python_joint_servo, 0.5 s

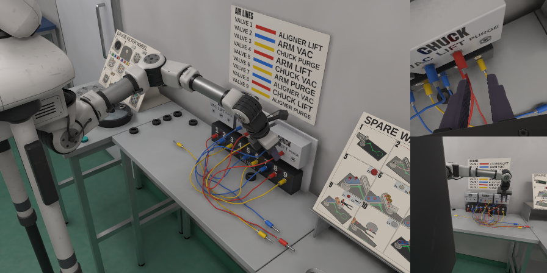R joints -7 103 94 94 106 75 -74, 752 -385 181, 47 -15 -87, -31 -95 0, 23. Torso joints 687. Camera -101 -963 917, 57 60 -55, 72 -69 -1
arm.servo_j([-0.114, 1.804, 1.643, 1.649, 1.844, 1.317, -1.292])
arm.gripper.move(0.023)
torso.move(0.687)

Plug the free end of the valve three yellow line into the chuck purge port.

arm.servo_j([-0.166, 1.742, 1.652, 1.781, 1.867, 1.163, -1.032])
